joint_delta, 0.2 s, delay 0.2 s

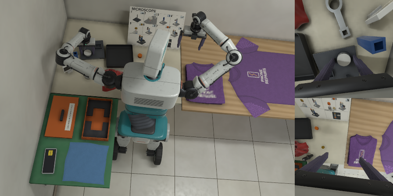R joints 152 43 -122 101 -46 98 -131, 377 -227 362, 0 0 -100, 0 -100 0, 128. L joints 107 73 -124 92 -89 66 28, 464 474 35, 12 2 -99, -18 98 0, 76. Torso joints 338. Base. Camera -817 94 1789, 48 -5 -88, 8 -99 10

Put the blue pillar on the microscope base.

R500500500500500500500500 L518507512507502529499500 B500500500
